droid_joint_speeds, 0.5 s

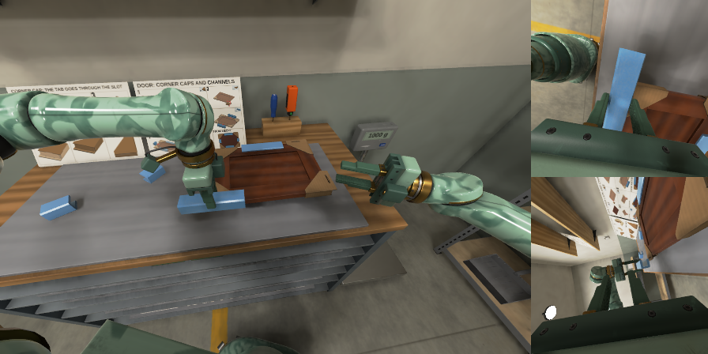R joints 63 57 -66 106 -30 46 -13, 479 -97 217, 9 100 0, -1 0 -100, 30. L joints 107 52 -96 125 129 -107 36, 400 204 149, 0 0 -100, 94 33 0, 36. Torso joints 306. Base. Head 12 45. Camera 158 17 494, 69 15 -71, 21 -98 0

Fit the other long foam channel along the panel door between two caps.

[0.00, 0.00, 0.00, 0.00, 0.00, 0.00, 0.00, 0.73, 0.00, -0.85, -0.02, -0.58, 0.02, 0.10, 0.26, 0.68, 0.000, 0.000, 0.000, 0.000, 0.00, 0.00]
